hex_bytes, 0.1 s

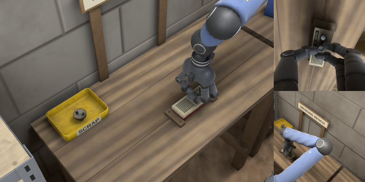R 172 921 751, -1 100 5, 75 4 -66, 0, tips 0 -13 159, 15 19 163, -15 -3 156. Base. Camera 1820, -2 76 65, 100 3 0

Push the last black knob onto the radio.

7FE804831800800800FFF800800800800800800800800800800800800
